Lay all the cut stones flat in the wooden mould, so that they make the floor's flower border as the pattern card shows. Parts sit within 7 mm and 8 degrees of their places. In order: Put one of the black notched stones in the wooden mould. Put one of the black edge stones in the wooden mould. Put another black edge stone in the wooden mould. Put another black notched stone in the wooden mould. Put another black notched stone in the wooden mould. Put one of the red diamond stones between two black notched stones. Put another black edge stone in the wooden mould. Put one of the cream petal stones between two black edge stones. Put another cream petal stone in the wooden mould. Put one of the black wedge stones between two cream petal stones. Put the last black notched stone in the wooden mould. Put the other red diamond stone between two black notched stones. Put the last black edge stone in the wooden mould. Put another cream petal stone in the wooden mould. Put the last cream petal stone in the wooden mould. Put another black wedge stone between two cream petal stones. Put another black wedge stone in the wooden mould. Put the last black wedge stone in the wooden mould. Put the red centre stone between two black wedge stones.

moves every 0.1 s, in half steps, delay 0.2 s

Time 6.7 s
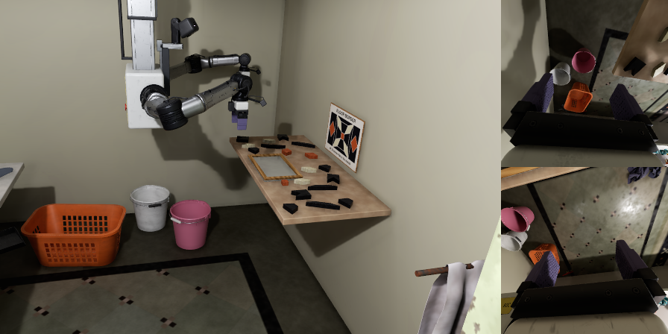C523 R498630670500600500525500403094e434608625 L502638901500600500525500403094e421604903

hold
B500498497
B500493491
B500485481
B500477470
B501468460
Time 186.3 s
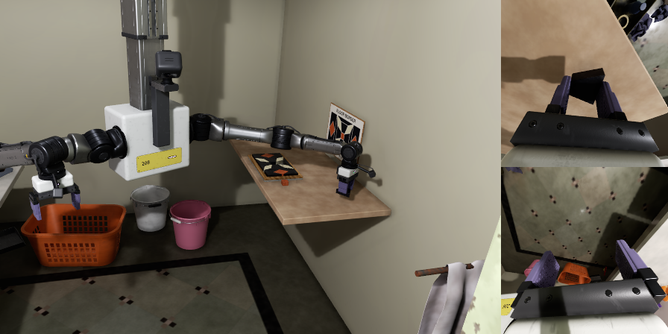C523 R372651506500600500424500435094e303628543 L616689651501600500441500419044e548647698

L464500553500458500500
L463500555501458502500
L463500555499458503500
L464500553498458501500
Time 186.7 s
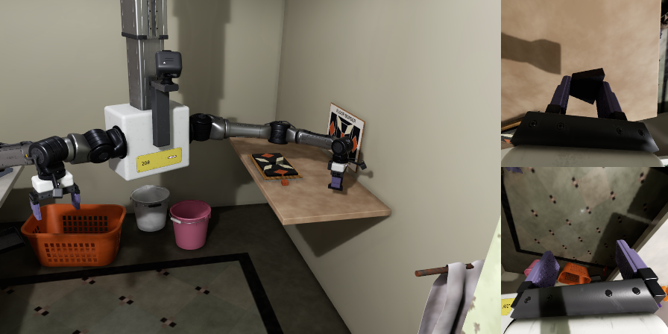C523 R372651506500600500424500435094e303628543 L608688661501600501467501406044e544647715

L464500553500460500500
L464500553500460500500
L465500554501460502500
L465498554501458502500
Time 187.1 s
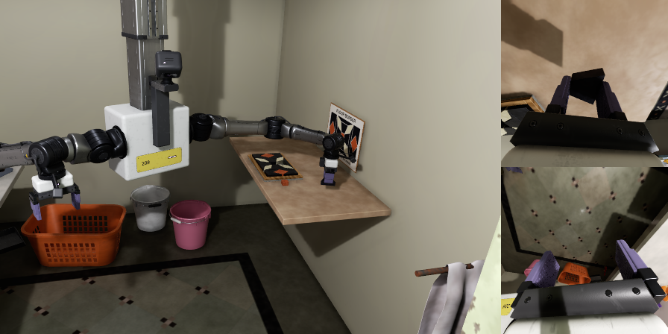C523 R372651506500600500424500435094e303628544 L600689672500600501496501400044e539645729

L464498553500458500500
L464500553500458500500
L462500553500460500500
L464500553498460501500
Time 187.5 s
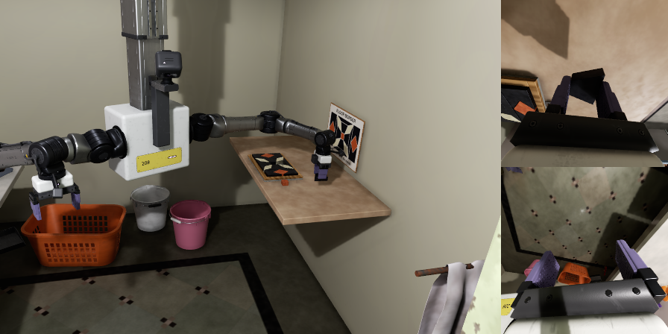C523 R372651506500600500424500435094e303628543 L593688683500600501526501403044e533641741

L464498553498460501500
L465498554501458502500
L463500555500458500500
L464500553500460500500e459476542
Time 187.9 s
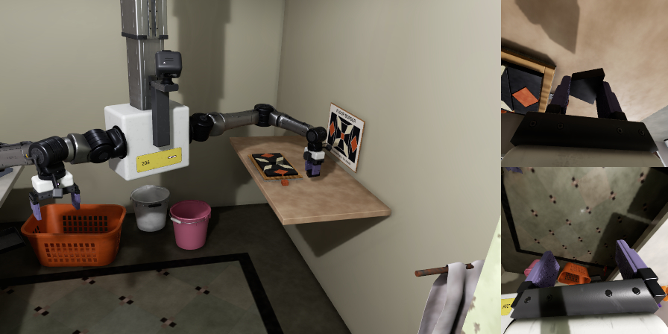C523 R372651506500600500424500435094e303628543 L585688694500600500552500415044e525635751

L464500553500460500500e456478540
L463498551500460500500e456480539
L462498553500458500500
L465498554500458500500
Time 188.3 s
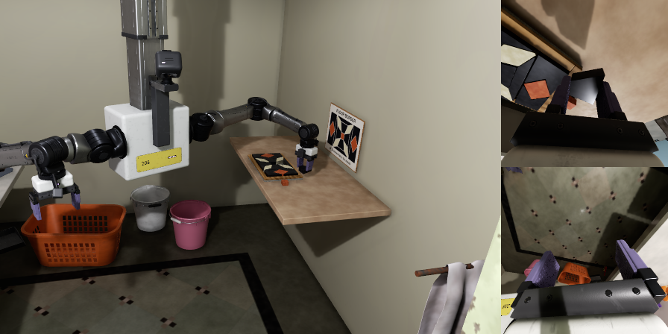C523 R372651506500600500424500435094e303628544 L578689705500600500575500434044e516630760

L465500554501458502500
L464500553500460500500
L464500553500460500500
L464498553500460500500
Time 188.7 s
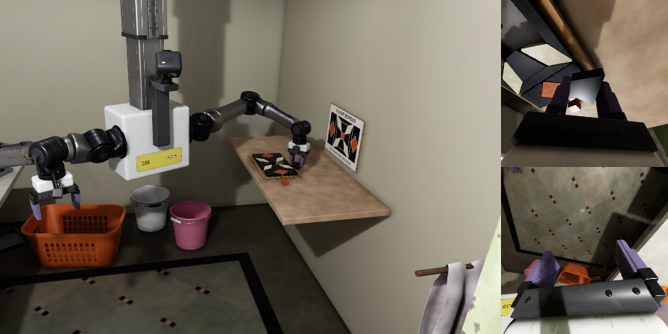C523 R372651506500600500424500435094e303628544 L570689716500600500591500459044e506625766

L464498553500460500500
L464500553500458500500
L464504553498458501500e450486521
L467506549500460500500e452492521
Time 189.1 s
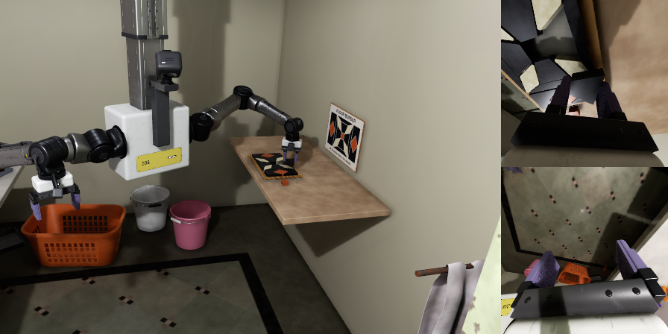C523 R372651506500600500424500435094e303628544 L563688727500600500599500487044e496620771

L471510543500462500500e461492515
L478512531500468500500
L486512519500472500500
L495506509500482500500
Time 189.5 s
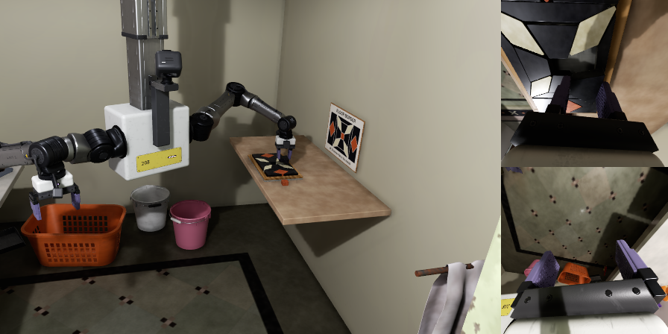C523 R372651506500600500424500435094e303628543 L556690737500600500599500515044e488618774

L499504503500492500500
L501500502
hold
hold
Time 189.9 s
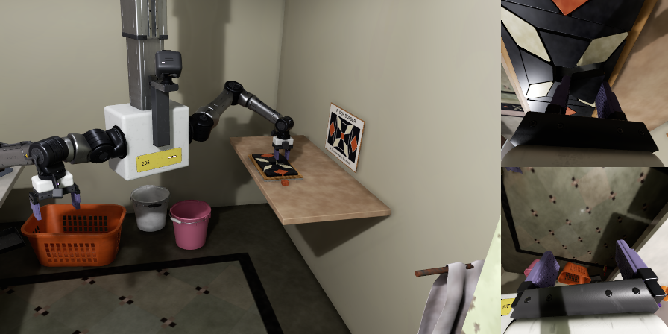C523 R372651506500600500424500435094e303628543 L555692738500600500597500526044e487618775

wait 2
L500502500500498500500
L501506502
L499510503
L501510502
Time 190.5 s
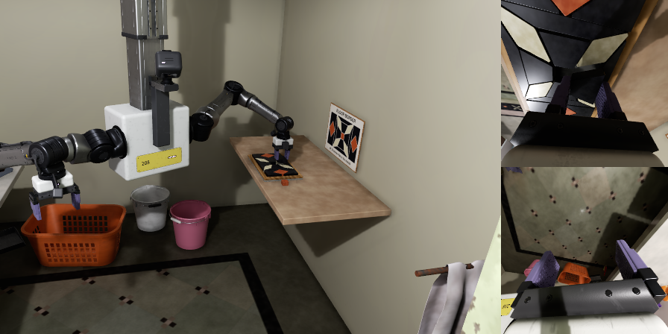C523 R372651506500600500424500435094e303628544 L555692739500600500596500527044e487618774

L500510500
L500510500
L500512500
L500512500
